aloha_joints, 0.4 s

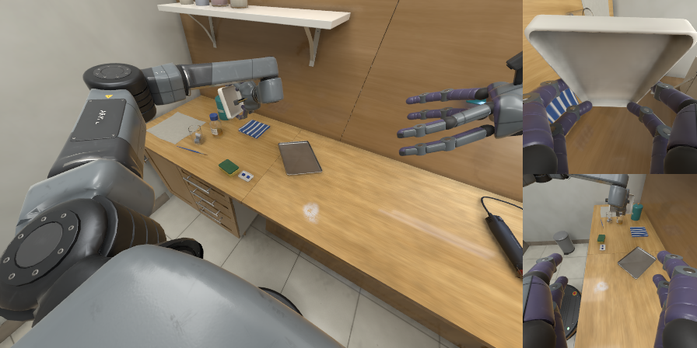R joints 50 35 -17 110 102 -92 61, 615 -61 445, 2 85 -53, 100 -3 0, 151, tips 22 -87 176, 22 87 176, -22 87 176, -22 -87 176. L joints 101 58 -105 82 -147 93 97, 737 578 290, 28 86 -43, 13 41 90, 124, tips 22 72 175, 22 -72 175, -22 -41 175, -22 41 175. Torso joints 604. Camera 116 42 675, 56 36 -75, 54 -84 0
[1.767, 1.011, -1.837, 1.440, -2.569, 1.621, 1.692, 0.82, 0.022, 0.072, 0.175, 0.022, -0.072, 0.175, -0.022, -0.041, 0.175, -0.022, 0.041, 0.175, 0.871, 0.611, -0.296, 1.914, 1.789, -1.613, 1.073, 1.00, 0.022, -0.087, 0.176, 0.022, 0.087, 0.176, -0.022, 0.087, 0.176, -0.022, -0.087, 0.176, 0.604]

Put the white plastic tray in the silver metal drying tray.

[1.670, 0.897, -1.702, 1.427, -2.453, 1.588, 2.153, 0.73, 0.022, 0.062, 0.176, 0.022, -0.054, 0.176, -0.022, -0.051, 0.176, -0.022, 0.051, 0.176, 0.877, 0.611, -0.295, 1.912, 1.791, -1.615, 1.077, 1.00, 0.022, -0.087, 0.176, 0.022, 0.087, 0.176, -0.022, 0.087, 0.176, -0.022, -0.087, 0.176, 0.601]
